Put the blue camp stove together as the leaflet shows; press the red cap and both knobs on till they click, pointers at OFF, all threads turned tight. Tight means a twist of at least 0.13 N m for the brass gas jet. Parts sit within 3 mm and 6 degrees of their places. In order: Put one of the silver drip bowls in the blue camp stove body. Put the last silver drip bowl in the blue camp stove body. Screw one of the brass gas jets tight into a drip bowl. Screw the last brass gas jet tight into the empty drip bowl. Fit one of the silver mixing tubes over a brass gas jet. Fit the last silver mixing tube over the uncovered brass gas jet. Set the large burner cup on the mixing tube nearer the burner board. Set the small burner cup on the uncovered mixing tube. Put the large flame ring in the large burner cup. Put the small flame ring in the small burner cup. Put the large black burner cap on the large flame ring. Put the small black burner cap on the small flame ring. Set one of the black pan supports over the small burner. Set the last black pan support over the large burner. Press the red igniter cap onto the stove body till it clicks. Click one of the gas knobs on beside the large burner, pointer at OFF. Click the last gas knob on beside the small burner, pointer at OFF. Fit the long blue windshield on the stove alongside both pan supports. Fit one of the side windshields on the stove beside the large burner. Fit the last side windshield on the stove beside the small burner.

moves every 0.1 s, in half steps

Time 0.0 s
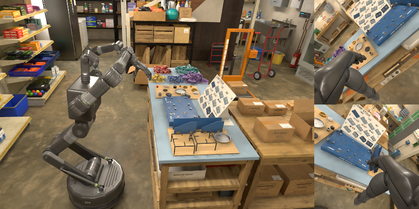C529 R482653631500600500600500496096t515488623i521606624m504606625r487607622l472604602e442623556 L452666714500600500400500504096t515512623i521394624m504394625r487393622l472396602e357643737

R501498497 L501498497
R499500487
R498504469
R494510439500498500500
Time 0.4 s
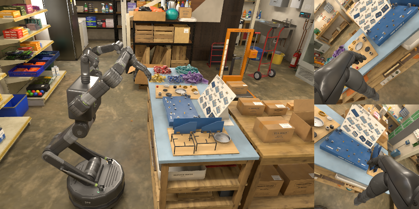C529 R482653628500600500600500496096t515488623i521606624m504606625r487607622l472604602e442624554 L452666714500600500400500504096t515512623i521394624m504394625r487393622l472396602e357643737

R491516403
R486522380500496500500
R486524368501496502500
R485524367501494502500
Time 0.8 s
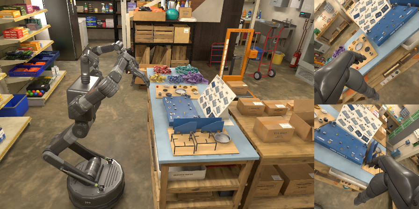C529 R480658605500600501600500499096t515488623i521606624m504606625r487607622l472604602e441628532 L452666714500600500400500504096t515512623i521394624m504394625r487393622l472396602e357643737

R485524369500494500500
R485524369498494501500e453546383
R485524369498494501500e442550388
R486524368498494501500e435554395
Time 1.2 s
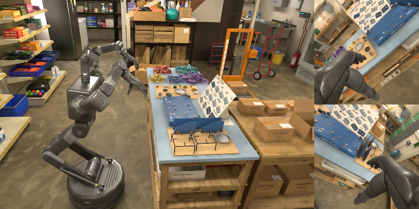C529 R476663579501600500600499503096t515488623i521606624m504606625r487607622l472604602e432637508 L452666714500600500400500504096t515512623i521394624m504394625r487393622l472396602e357644738

R486524368498494501500
R485524367498494501500
R486526368501494502500
R486524368500494500500
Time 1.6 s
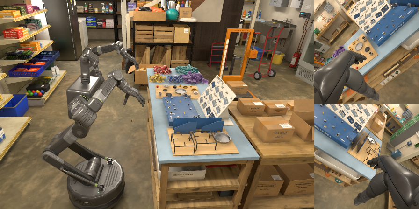C529 R474668553500600501600500508096t515488623i521606624m504606625r487607622l472604602e417651489 L452666714500600500400500504096t515512623i521394624m504394625r487393622l472396602e357644738

R486524368500494500500
R485524367498494501500
R486524368498494501500
R487524377
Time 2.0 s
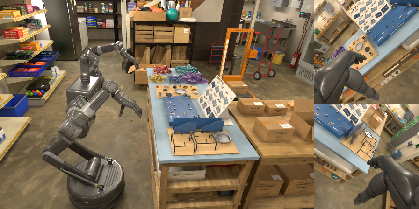C529 R470673527500600500599500512096t515488623i521606624m504606625r487607622l472604602e400665479 L452666714500600500400500504096t515512623i521394624m504394625r487393622l472396602e357644738

R488522386500496500500
R492516409
R494510436
R499506468
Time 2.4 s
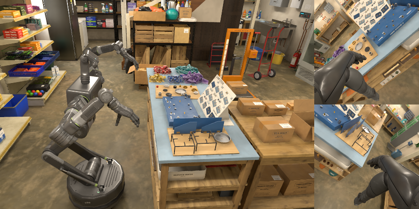C529 R468676511500600501599499513096t515488623i521606624m504606625r487607622l472604602e389672477 L452666714500600500400500504096t515512623i521394624m504394625r487393622l472396602e357644738

R502502487
hold
hold
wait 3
R504498502
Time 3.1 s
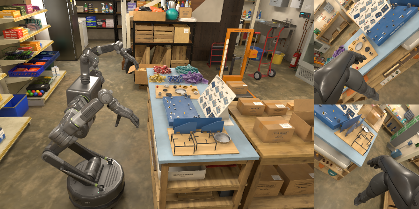C529 R468676510500600500599500513096t515488623i521606624m504606625r487607622l472604602e388673476 L452666714500600500400500504096t515512623i521394624m504394625r487393622l472396602e357644738

hold
hold
hold
B501500499
B504498494
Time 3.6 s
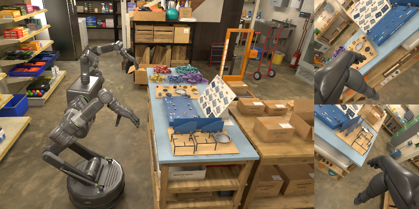C529 R468676510500600500599500513096t515488623i521606624m504606625r487607622l472604602e389673476 L452666714500600500400500504096t515512623i521394624m504394625r487393622l472396602e358644738

R504500500 B511496484
B519493473
B527489462
B534486452
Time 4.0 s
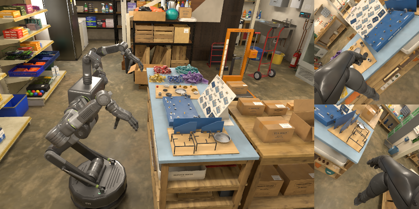C529 R468676501501600500600499506096t515488623i521606624m504606625r487607622l472604602e386673473 L466666705500600500401501511096t515512623i521394624m504394625r487393622l472396602e375643735

B540484444
B544481437
B548479430
B551477425
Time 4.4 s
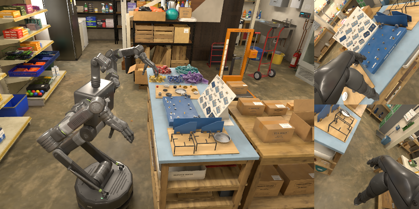C529 R463676476500600500599500487096t515488623i521606624m504606625r487607622l472604602e377673464 L500666677500600500404500529096t515512623i521394624m504394625r487393622l472396602e415643724

B553476423
B555475420
B555476420
B555476421
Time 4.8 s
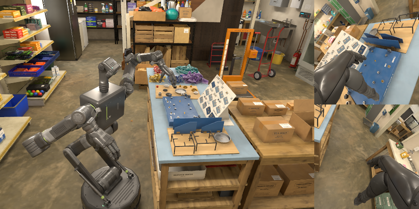C529 R451676446500600500593500464096t515488623i521606624m504606625r487607622l472604602e364673455 L533666633500600500414500551096t515512623i521394624m504394625r487393622l472396602e462644699

B552477425
B549478429
B545480434
B539483443
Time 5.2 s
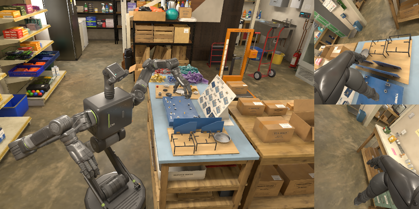C529 R434676422500600500583500445096t515488623i521606624m504606625r487607622l472604602e351673450 L555666587500600500427500568096t515512623i521394624m504394625r487393622l472396602e498643668

B534486450
B528489460
B521492470
B513495481
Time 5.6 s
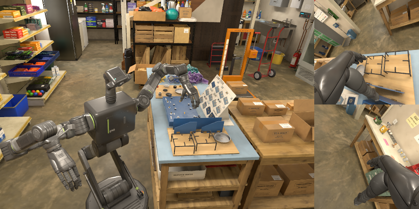C529 R421676411500600500576500435096t515488623i521606624m504606625r487607622l472604602e343673448 L562666559500600500436500577096t515512623i521394624m504394625r487393622l472396602e516643646

B506498492
hold
hold
hold
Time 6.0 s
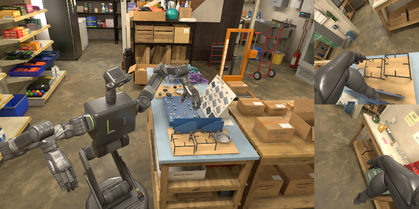C529 R420676410501600500575499434096t515488623i521606624m504606625r487607622l472604602e342673448 L562666557500600500437500578096t515512623i521394624m504394625r487393622l472396602e518643643

hold
hold
L503500498
L508500502498498501500
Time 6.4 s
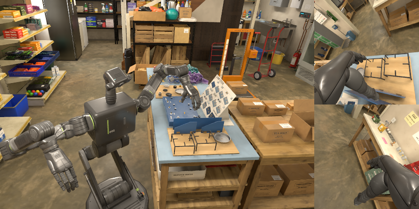C529 R420676410500600500575500434096t515488623i521606624m504606625r487607622l472604602e342673448 L562666556500600500437500578096t515512623i521394624m504394625r487393622l472396602e518644643

L520500507494496501500e509516504
L537500511489492504500e517530506
L552502513485488507500e527544507
L566510517482486509500e534554506
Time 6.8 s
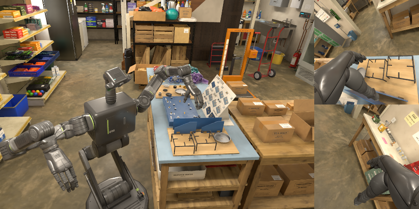C529 R420676410500600500575500434096t515488623i521606624m504606625r487607622l472604602e342673448 L568666558498600493433504574096t515512623i521394624m504394625r487393622l472396602e521649644

L577518517480484510500e540564501
L588528515479482512500e548570495
L595538506481482516500e558574484
L599546494484482516500e567574472
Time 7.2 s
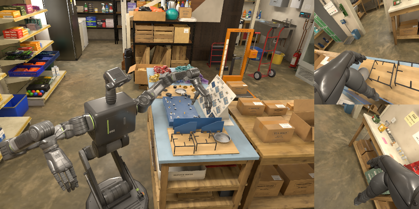C529 R420676410501600500575500434096t515488623i521606624m504606625r487607622l472604602e342673448 L584671561491597478425507565096t515512623i521394624m504394625r487393622l472396602e531662643

L600556480489484516500e570570461
L601560465493484516500e575562446
L594560451498486513500e576550436
L588554436505488509500e574532425
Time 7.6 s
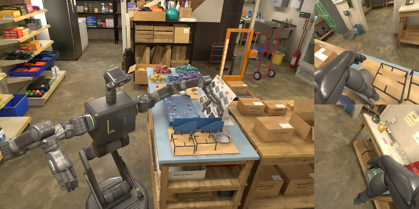C529 R420676410500600500575500434096t515488623i521606624m504606625r487607622l472604602e342673448 L603683555483594471418502557096t515512623i521394624m504394625r487393622l472396602e545675633

L580546427510490505500e571518416
Re500502500 L572534426515490502500e561500412
Re502504499 L565516429518488499500e553486413
Re502504499 L559498435521488492500e545470415
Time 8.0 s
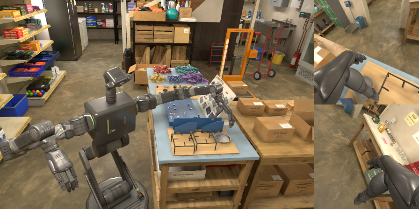C529 R420676410500600500575500434096t515488623i521606624m504606625r487607622l472604602e342673448 L618690541481596478414495551096t515512623i521394624m504394625r487393622l472396602e558676616

Re502504499 L552486443523488488500e534462421
Re502504499 L546472456521488485500e523456430
L541462466520486483500e515454440
L533458478518486483500e510458450
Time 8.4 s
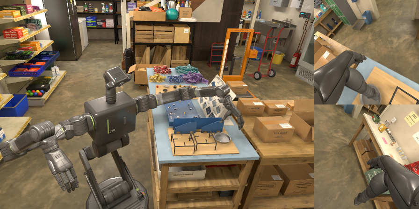C529 R420676410500600500575500434096t515488623i521606624m504606625r487607622l472604602e342674448 L628686532490599491410495543096t515512623i521394624m504394625r487393622l472396602e563667602

Re499498503 L527458486514488485500e504462460
L519466493512492488500e501468471
Re496492505 L512474497508494490500e498480485
L506486499e498488492
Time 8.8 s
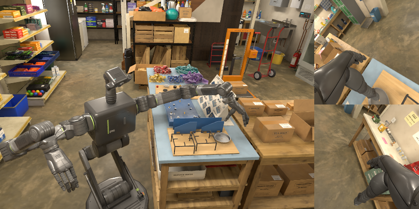C529 R420676410500600500575500434096t515488623i521606624m504606625r487607622l472604602e342673448 L633679531499600500407499537096t515512623i521394624m504394625r487393622l472396602e564661595

Re498496504 Le499496494
hold
hold
hold
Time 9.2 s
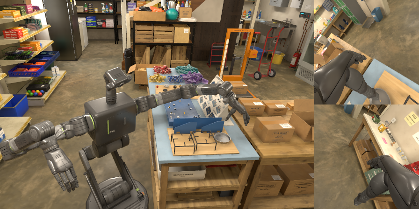C529 R420676410500600500575500434096t515488623i521606624m504606625r487607622l472604602e342673448 L634679531500600500407500536096t515512623i521394624m504394625r487393622l472396602e564661595

hold
hold
L498498501
L498496501
hold
L498496501
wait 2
L499500503t500495501i500505501m500505500r500505500l500503502
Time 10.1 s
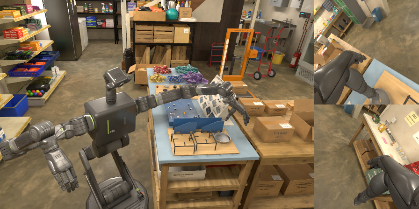C529 R420676410500600500575500434096t515488623i521606624m504606625r487607622l472604602e342673448 L633679531500600500407500536096t515512623i521394624m504394625r487393622l472396602e564661595

L500504504500498500500t500490501i500510501m500511500r500511500l500508504
L501508509501496502500t500489501i500512501m500512500r500512500l500509504
L503512512501494502500t500488500i500512500m500512500r500512500l501508504
L504518519502492503500t500488500i500511500m500512500r500512500l501506503
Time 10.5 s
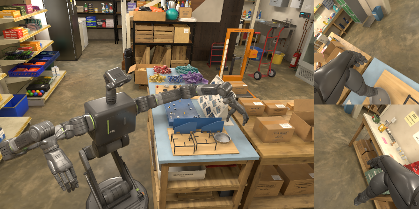C529 R420676410500600500575500434096t515488623i521606624m504606625r487607622l472604602e342673448 L634680532499600500406499534077t515500624i521408626m504407625r488406622l472405607e564661596

L504522523500490504500t500488500i500511500m500512500r500512500l500509503
L508528528500486504500t500487500i500511500m500512500r500512500l500511502
L510532532501482506500t500488500i500512500m500512500r500512500l500511500
L509536534502478508500t500490500i500512500m500512500r500512500
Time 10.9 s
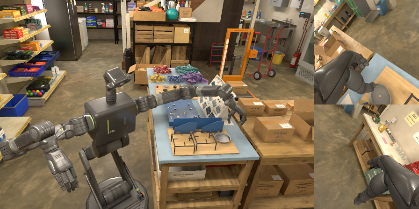C529 R420676410500600500575500434096t515488623i521606624m504606625r487607622l472604602e342673448 L635686537496600501403496525047t515485624i521422626m504422625r488422622l473419611e564663598

L510536536502476508500t500491500i500512500m500512500r500512500l499503498
L510536536502474508500t500491500i500506500m500507500r500505500l499506499
L511536533502474511500t500492500i500506500m500505500r500505500l500511500
L511536533502472511500t500497499i500504499r500504500l500510500
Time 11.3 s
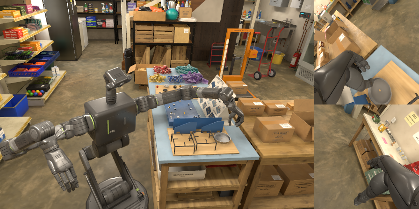C529 R420676410500600500575500434096t515488623i521606624m504606625r487607622l472604602e342673448 L637693544490599501401490508026t515474625i521433626m504433625r488432622l472427609e564665599

L510538532501472509500t501487496i500511497m500506498
L508540533501472509500t500500499i500501500m500501500
L507542531499474510500t501490498i500504499m500502499
L508542528499474510500t499506502i500496501m500499501e499504498
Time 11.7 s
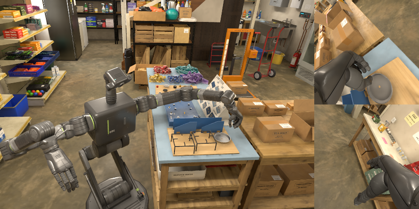C529 R420676410500600500575500434096t515488623i521606624m504606625r487607622l472604602e342673448 L639701550483599498402483490015t516468623i521439625m504436625r488435622l472432609e564668599

L506544526499474510500t500500501i500501500m500501500
L507542524498478508500t500493498i500504499m500503499
L505544520498480508500t500502501i500498501m500499500
L505542516499482505500
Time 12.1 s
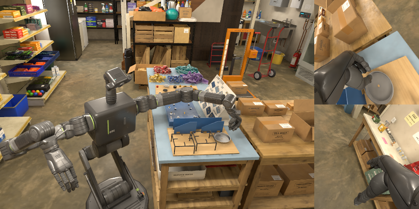C529 R420676410500600500575500434096t515488623i521606624m504606625r487607622l472604602e342673448 L640711555477597494406476475009t516464622i521441624m504438624r488436622l472433609e564669598

L502538511499486503500
L501532509499492503500
L500528504499496503500
L499522503
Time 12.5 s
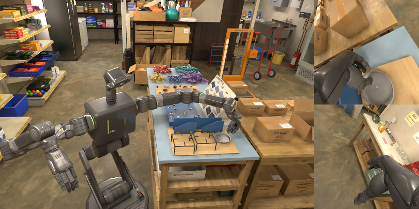C529 R420676410500600500575500434096t515488623i521606624m504606625r487607622l472604602e342673448 L640718557475597491409474468019t515470624i521436626m504435625r488436622l472433609e565671598

L498516501500498500500
L498510501
L500506500
hold
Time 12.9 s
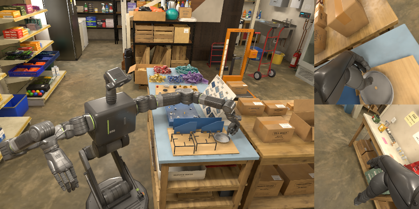C529 R420676410500600500575500434096t515488623i521606624m504606625r487607622l472604602e342673448 L640721557475597491409474467019t515470624i521436626m504435625r488436622l472433609e565672598

hold
hold
L497492514500492500500
L495486526500482500500
L493482539500468500500
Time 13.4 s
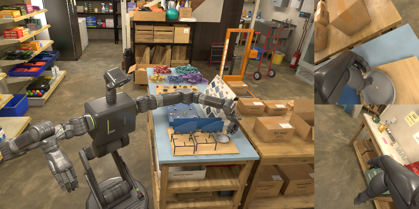C529 R420676410500600500575500434096t515488623i521606624m504606625r487607622l472604602e342673448 L640720559476597490411474462019t515470624i521436626m504435625r488436622l472433609e564672600

L491486540500462500500
L493500532500470500500
L496514516500484500500
L499514505502494499500
